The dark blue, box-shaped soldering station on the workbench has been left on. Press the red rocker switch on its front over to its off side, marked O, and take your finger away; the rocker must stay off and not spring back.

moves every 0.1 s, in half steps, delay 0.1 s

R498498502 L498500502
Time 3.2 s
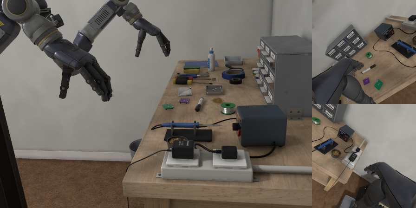C520 R458556429500600500598500482096t515488623i521606624m504606625r487607622l472604602e377554408 L496557552500600500402500518096t515512623i521394624m504394625r487393622l472396602e423552524

R498504502 L498504502
R498516502e502518500 L498516502e500516500
R496530503e502534500 L498532502e502534500
R498542502e502544500 L498544502e500546502
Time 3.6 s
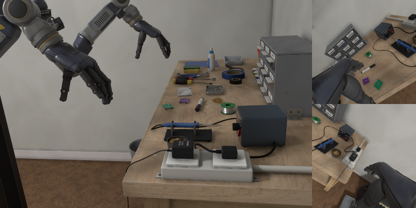C520 R458560429500600500598500482096t515488623i521606624m504606625r487607622l472604602e377558408 L496561552500600500402500518096t515512623i521394624m504394625r487393622l472396602e423556524

R498550502e498548502 L498552502e498550502
R499548504e498548502 L498548502e498546500
R499542504e500542502 L496542503e500542500
R498536502e502538500 L497536505e502538500
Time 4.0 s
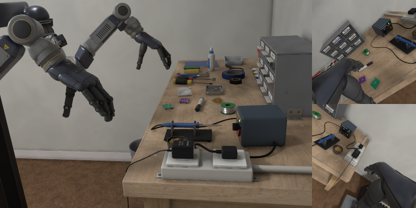C520 R458571429500600500598500482096t515488623i521606624m504606625r487607622l472604602e376568408 L496572552500600500402500518096t515512623i521394624m504394625r487393622l472396602e422566524

R498536502e502540500 L499538504e502540500
R498534502e504538499 L498534502e504538501
R498524502e506528497 L498524502e506530499
Re506512497 L498510502
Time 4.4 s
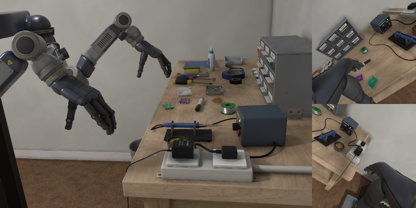C520 R458579429500600500598500482096t515488623i521606624m504606625r487607622l472604602e377576408 L496579552500600500402500518096t515512623i521394624m504394625r487393622l472396602e423574524

hold
hold
hold
hold
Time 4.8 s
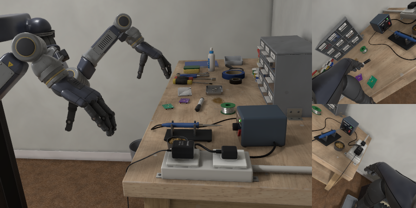C520 R458579429500600500598500482096t515488623i521606624m504606625r487607622l472604602e377576408 L496579552500600500402500518096t515512623i521394624m504394625r487393622l472396602e423574524

Rt501500500i500501500
Rt520512503i501507497m500504500r500501500
Rt550542495i502517492m500514497r499509497l499502499
Rt559571477i504532479m500534488r498516493l495508495
Rt534588458i505530478m500534485r496530483l491514489
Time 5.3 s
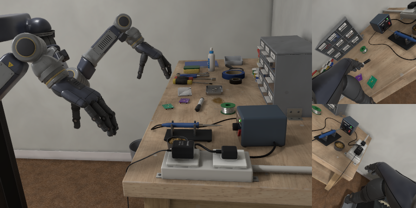C520 R458579429500600500598500482089t551512624i522616620m504616624r487612620l471605602e377576408 L496579552500600500402500518096t515512623i521394624m504394625r487393622l472396602e423574524

Rt494578456m501528482r496523485l490515486
Rt478548472m501515487r497519484l493509490
Rt482519490i500501498m500507493l497506493
Rt494501502i501498502m500491508r500503497l499502497
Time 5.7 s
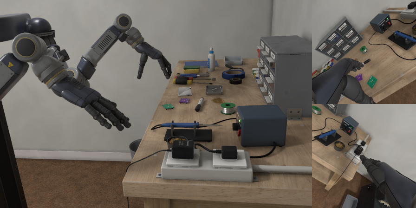C520 R458579429500600500598500482029t560601576i527639602m505652604r483642600l461619590e377576408 L496579552500600500402500518096t515512623i521394624m504394625r487393622l472396602e423574524

Rt494493510i502488510m500441524r501475517l500491507
Rt488486515i502479515m501398498r505420515l507450517
Rt479481515i502481512m501406454r507398475l515422490
Rt479485509i501488506m497449439r506425444l515433459
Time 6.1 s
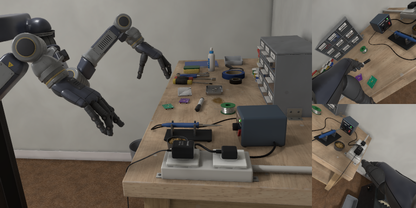C520 R458579429500600500598500482000t551591589i528620617m509567619r486587620l465588607e377576408 L496579552500600500402500518096t515512623i521394624m504394625r487393622l472396602e423574524

Rt486494502i501496501r503473449l514469452
Rt495497501i500498500m501498489l505496474
Rt499497501i500501499m500500496l501500491
R501500504t498499500i500501499r500501495l500501495
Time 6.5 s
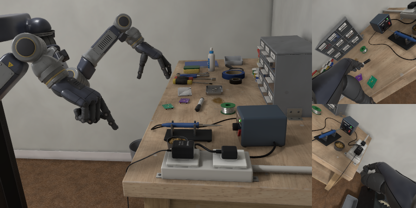C520 R458579429500600500598500482000t534580595i528607624m505539566r490537563l479537558e377576408 L496579552500600500402500518096t515512623i521394624m504394625r487393622l472396602e423574524

R513502508500498498500t500498500i501503498
R531506518499496494500t500499500r500500498
R555512530499496492500i501503498r500500499
R575516540498494488500i500504498
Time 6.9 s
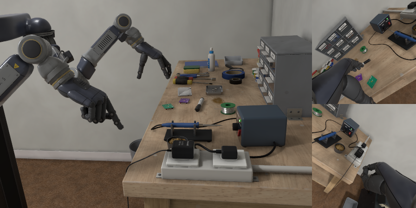C520 R463580432503600500599497484000t533579595i529606624m505540564r490537559l478538554e379576409 L496579552500600500402500518096t515512623i521394624m504394625r487393622l472396602e423574524

R585520544498492486500
R590522545498490484500e546506524
R590522547498490484500
R590524547498492484500
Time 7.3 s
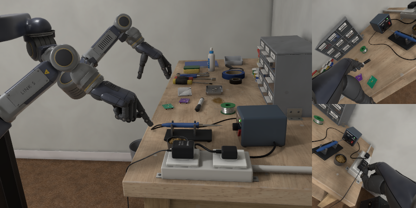C520 R486585442514599499599486491000t533578595i528606624m505540564r490537559l478538554e392578415 L496579552500600500402500518096t515512623i521394624m504394625r487393622l472396602e423574524

R590526549500492484500
R590526549500492484500
R590528547498492486500e548500537
R590532545498494486500e550494539
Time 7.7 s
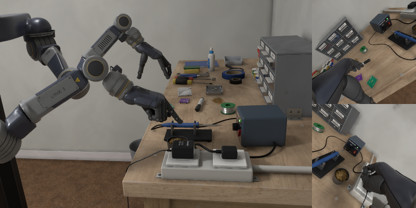C520 R506592452523597500597477497000t533578595i528606624m505540564r490537559l478538554e403579423 L496580552500600500402500518096t515512623i521394624m504394625r487393622l472396602e423574524

R591534543498496488500
R589536539499496492500
R577538531499498494500
R562536521
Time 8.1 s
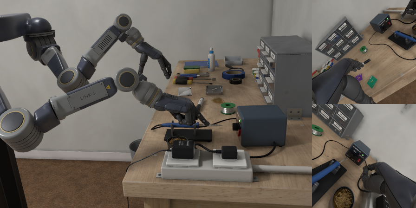C520 R526600461528596500596472500000t533578595i528606624m505540564r490537559l478538554e415577433 L496580553500600500402500518096t515512623i521394624m504394625r487393622l472396602e423574524

R542528510
R523516503
R508506501
hold
